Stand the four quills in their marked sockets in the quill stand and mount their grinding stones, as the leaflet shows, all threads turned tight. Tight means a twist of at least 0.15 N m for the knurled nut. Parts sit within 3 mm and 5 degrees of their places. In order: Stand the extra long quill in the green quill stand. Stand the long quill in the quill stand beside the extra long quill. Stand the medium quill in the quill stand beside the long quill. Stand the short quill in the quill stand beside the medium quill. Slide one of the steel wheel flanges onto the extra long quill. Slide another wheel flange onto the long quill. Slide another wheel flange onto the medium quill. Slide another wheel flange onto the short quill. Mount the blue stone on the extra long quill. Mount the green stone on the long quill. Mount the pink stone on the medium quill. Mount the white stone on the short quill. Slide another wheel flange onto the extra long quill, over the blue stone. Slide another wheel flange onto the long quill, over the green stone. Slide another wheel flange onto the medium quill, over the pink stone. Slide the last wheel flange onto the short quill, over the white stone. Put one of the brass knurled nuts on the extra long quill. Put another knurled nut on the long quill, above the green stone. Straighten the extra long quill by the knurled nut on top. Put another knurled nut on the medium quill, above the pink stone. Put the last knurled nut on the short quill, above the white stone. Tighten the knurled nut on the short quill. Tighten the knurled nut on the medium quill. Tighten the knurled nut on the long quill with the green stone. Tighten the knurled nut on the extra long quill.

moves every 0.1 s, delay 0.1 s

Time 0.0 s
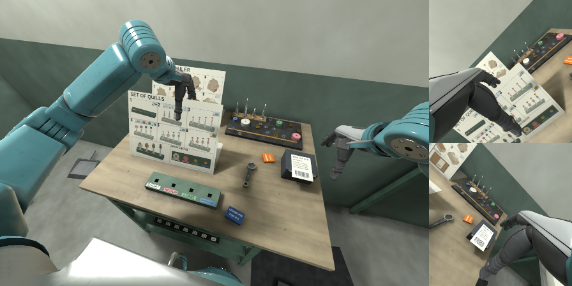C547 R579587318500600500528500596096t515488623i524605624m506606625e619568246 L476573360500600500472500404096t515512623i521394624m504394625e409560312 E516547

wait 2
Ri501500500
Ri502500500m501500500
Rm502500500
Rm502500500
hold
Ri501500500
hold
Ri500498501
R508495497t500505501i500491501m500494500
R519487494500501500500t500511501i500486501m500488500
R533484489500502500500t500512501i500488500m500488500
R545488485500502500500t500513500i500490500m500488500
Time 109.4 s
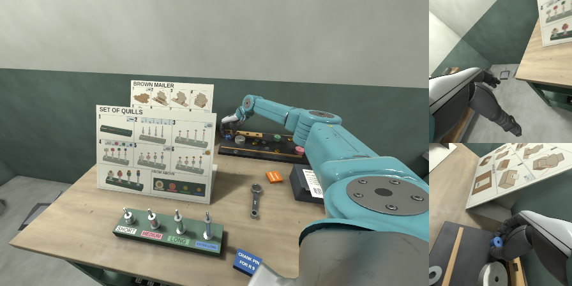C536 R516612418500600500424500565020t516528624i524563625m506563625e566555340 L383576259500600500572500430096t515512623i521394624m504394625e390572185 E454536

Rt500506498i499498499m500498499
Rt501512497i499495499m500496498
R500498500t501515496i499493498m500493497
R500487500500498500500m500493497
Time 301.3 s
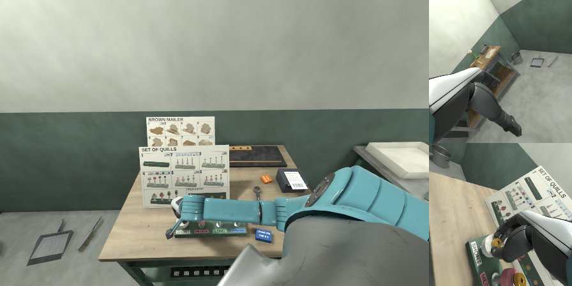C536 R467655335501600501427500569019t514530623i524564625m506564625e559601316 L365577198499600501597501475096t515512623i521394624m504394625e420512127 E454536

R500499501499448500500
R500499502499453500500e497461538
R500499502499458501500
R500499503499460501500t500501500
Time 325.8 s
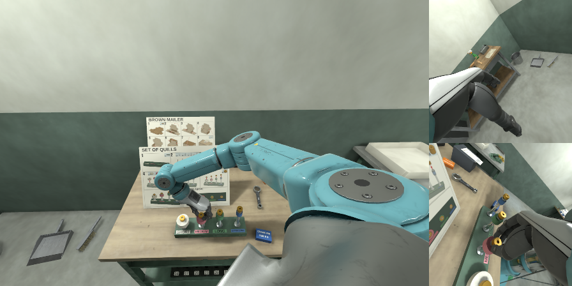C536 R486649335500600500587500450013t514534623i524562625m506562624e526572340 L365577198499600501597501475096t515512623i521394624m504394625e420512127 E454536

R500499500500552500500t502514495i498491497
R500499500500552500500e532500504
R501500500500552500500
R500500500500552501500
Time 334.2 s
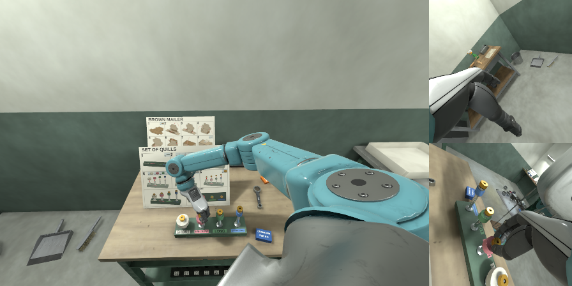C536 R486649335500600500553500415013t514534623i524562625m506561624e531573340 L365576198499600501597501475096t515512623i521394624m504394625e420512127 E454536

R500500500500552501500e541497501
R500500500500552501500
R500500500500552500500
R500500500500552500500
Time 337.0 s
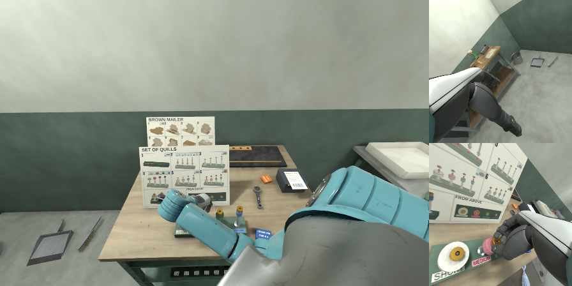C536 R486650336499600500573501569013t515534623i524561625m506561624e529616281 L365577198499600501597501475096t515512623i521394624m504394625e420512127 E454536

hold
R499500499
R499500499
hold
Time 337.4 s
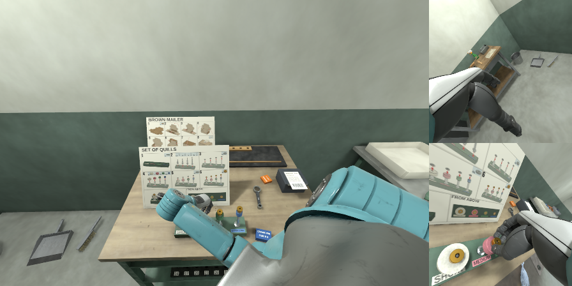C536 R486650336500600500573500568013t515534623i524561625m506561624e529616281 L365577198499600501597501475096t515512623i521394624m504394625e420512127 E454536

R499500499
hold
hold
hold
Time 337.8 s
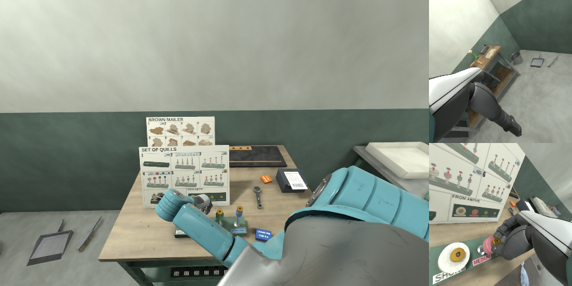C536 R486650335500600500573500568013t515534623i524561625m506561624e529616281 L365577198499600501597501475096t515512623i521394624m504394625e420512127 E454536

R500500500500499500500t501508498i499495499m500496499
R500500500500497500500t500501500i500499500m500499500
R500500499500493500500t500499500i500501500m500501500
R500500500500486500500t500499500i500502500m500502500
R501500500500469500500
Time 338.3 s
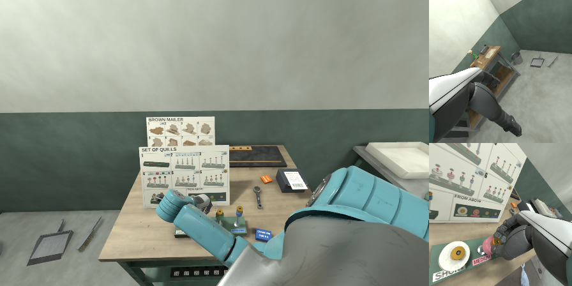C536 R486650335500600500568500574016t515532624i525563625m506562625e532616281 L365577198499600501597501475096t515512623i521394624m504394625e420512127 E454536

R500500500500454500500
R500500500500446500500m500501500e561495518
R500500500500444501500
R500500500500444501500t500500499
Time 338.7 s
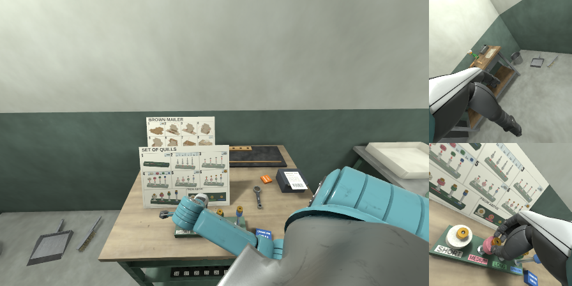C536 R486649335501600500507500600018t515531624i524564625m506563625e555614288 L365577198499600501597501475096t515512623i521394624m504394625e420512127 E454536

R500500500500444501500e558469540
R500500500499444501500
R500499500499444500500
R500499500499444501500
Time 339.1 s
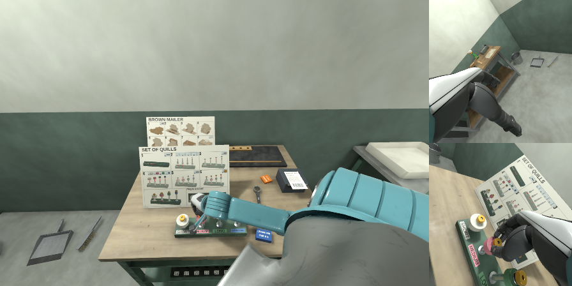C536 R486650335501600500432500573018t515531623i524564625m506564625e576599307 L365576198499600501597501475096t515512623i521394624m504394625e420512127 E454536

R500499500499445501500
R500499502499450501500
R501499503499456501500m500499500
R501499504500459501500m500499499
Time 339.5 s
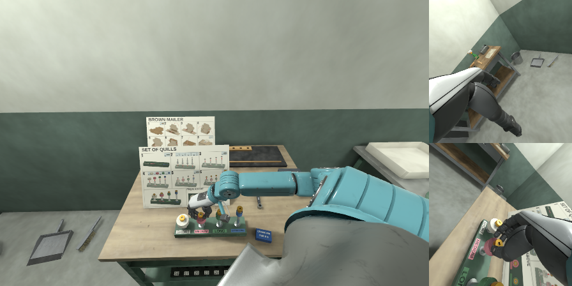C536 R486650334501600500400501505019t515531623i524564625m506564625e577581326 L365576198499600501597501475096t515512623i521394624m504394625e420512127 E454536

R500499503500458500500t499501500
R499499502499456500500
R498499501499451501500m500499500
R499499500499447501500t499501501
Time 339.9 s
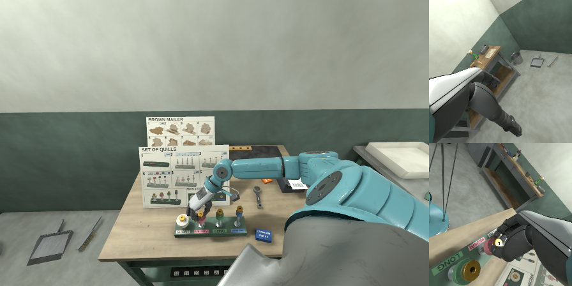C536 R486650335501600501412501453018t515531623i524564625m505564624e570580330 L365576198499600501597501475096t515512623i521394624m504394625e420512127 E454536

R499499500499445500500
R499499500500444499500
R499499500500444499500e448498510
R499499500501444499500t500502499
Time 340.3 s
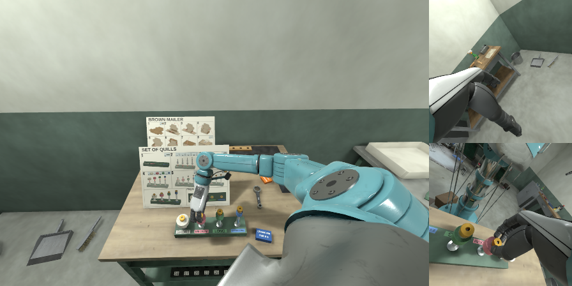C536 R486649335499600500482500402018t514531624i524564625m505563624e547584335 L365576198499600500597501475096t515512623i521394624m504394625e420512127 E454536

R499499501501444499500
R499500500501443499500
R499499500501444499500m500501500e466486505
R499499501501444499500e471477509
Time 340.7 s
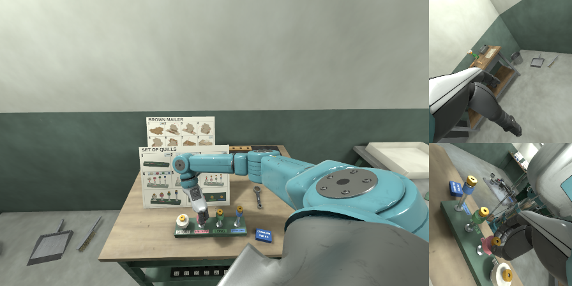C536 R486650335499600500560500420017t515532624i524564625m505563624e531581336 L365577198499600500597501475096t515512623i521394624m504394625e420512127 E454536

R500499502501444499500t501500499e474472510
R500500500500446500500e478472509
R501499500500463499500m500499500
R501500500500485499500
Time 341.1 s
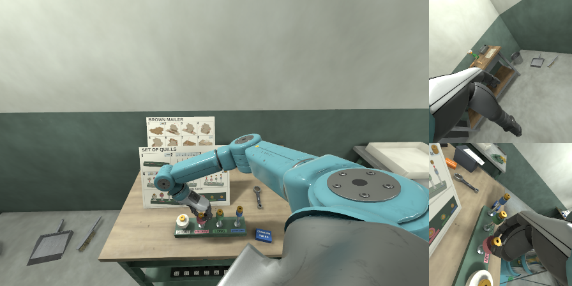C536 R486650335499600500598501478018t515531623i524564625m505564624e523572339 L365577198499600501597501475096t515512623i521394624m504394625e420512127 E454536

Rt500501500e498497501
R500500500500500500500
hold
Rt499501500
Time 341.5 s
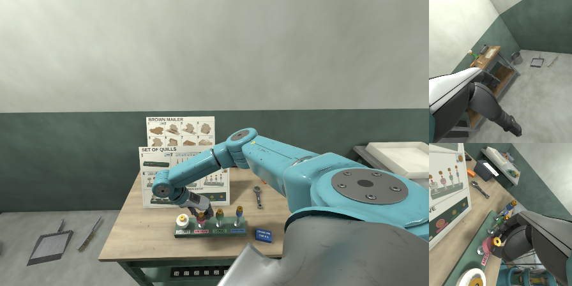C536 R486649335500600500600500492018t515531623i524564625m505563624e522570340 L365576198499600501597501475096t515512623i521394624m504394625e420512127 E454536

Rt500496501i499499500m501500501
R500500500500501500500t500498501m501501501
Rt501506499i499496499m500498499
R500500500500502500500t501514496i499493498m500494497
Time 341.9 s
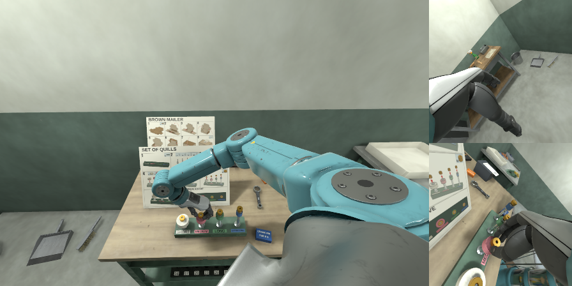C536 R486649335500600500600500492019t515529624i524564625m506563625e522570340 L365576198499600501597501475096t515512623i521394624m504394625e420512127 E454536

R500500500500505500500t501517495i499491497m500492497
R500500501500520500500t501514496i499491497
R500500500500539500500t502512497m500495499
R500500500500550500500t502508498i499493498m500497499
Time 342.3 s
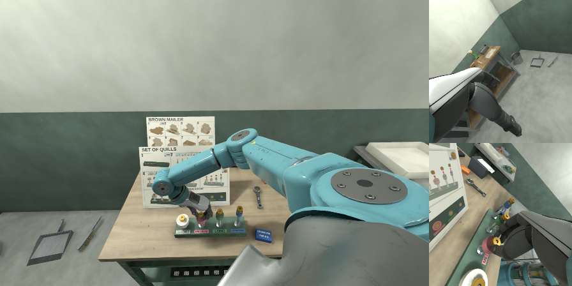C536 R486649335500600500596500471013t514533623i524562625m506560624e523571340 L365576198499600501597501475096t515512623i521394624m504394625e420512127 E454536

R501500500500552500500t503510497
R501500500500552500500t503513496i498493498m499496498e525501504
R501500500500552500500t503515496i498492498m499495498
R500500500500552500500
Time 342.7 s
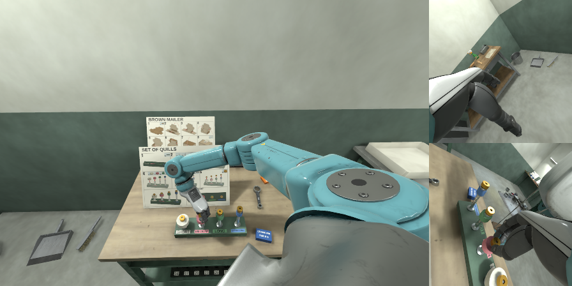C536 R486649335500600500557500418013t514533623i524562625m506560624e530572341 L365576198499600501597501475096t515512623i521394624m504394625e420512127 E454536

R500501500500552501500t503515495i499490497m500494498
R500501500500552501500e544496500
R501501500499552501500
R501501499499552501500
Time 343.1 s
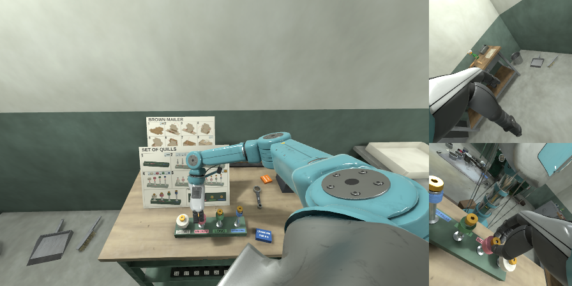C536 R485649335500600500474501403013t515534624i525562625m506560624e551571341 L365576198499600501597501475096t515512623i521394624m504394625e420512127 E454536

R501501499500552500500
R501501499500548500500
R501501499500542501500e526486496
R500501498500537501500
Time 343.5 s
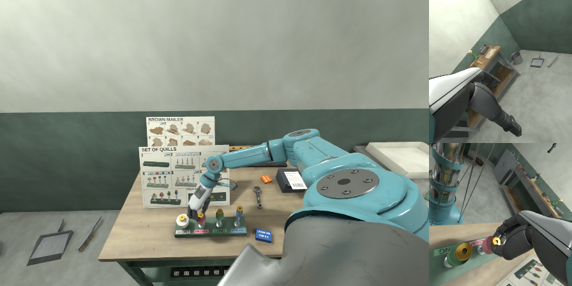C536 R486649336501600500416501446013t514533623i525562625m506560624e566567339 L365576198499600501597501475096t515512623i521394624m504394625e420512127 E454536

R500501498500533501500t504514495
R500501497500531501500e515503492
R500501497500530500500e516514487
R500501498500532500500e516520484
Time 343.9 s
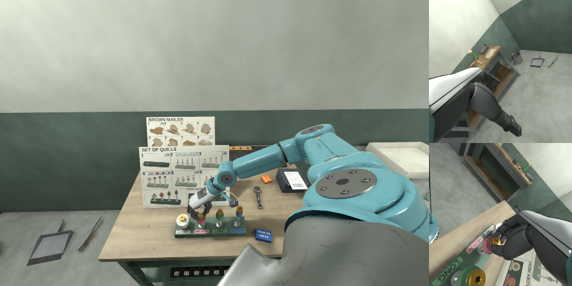C536 R486650335500600500400500491013t515533623i525562625m506560624e573567336 L365577198499600501597501475096t515512623i521394624m504394625e420512127 E454536

R500501499500536500500
R500501499500540500500t504515495
R499501500501545500500
R499501500501550500500
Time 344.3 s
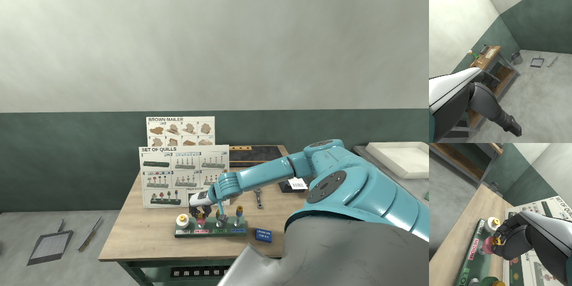C536 R486649335500600499410501544013t515533623i525562625m506559624e576577329 L365576198499600501597501475096t515512623i521394624m504394625e420512127 E454536

R500501500501553500500
R500501500500553500500
R500500499500553500500
R500500499500553499500
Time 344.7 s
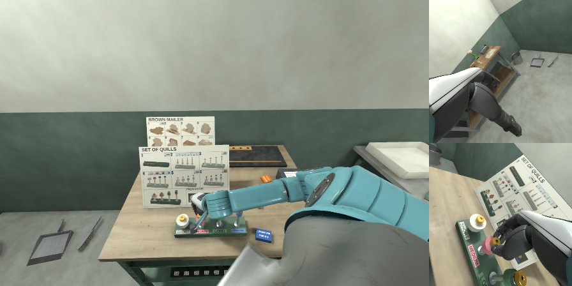C536 R486649336499600499465500594013t515533623i525562625m506559624e566596318 L365576198499600501597501475096t515512623i521394624m504394625e420512127 E454536

R500501499500553498500e451536473
R498500499500551499500
R496499499501540499500e453533448
R499500499500527499500e462530441
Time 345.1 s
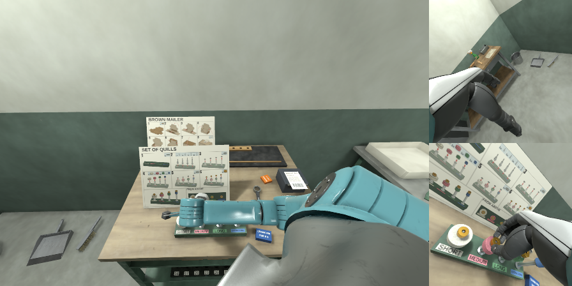C536 R485649336498600500538501593013t515533623i525562625m506559624e547610304 L365576198499600501597501475096t515512623i521394624m504394625e420512127 E454536

R503501497499520498500e468519449
R502501498500517499500e469511460
R500500499500517499500e469506466
R500500499500516499500t504515495i497489497e470502472
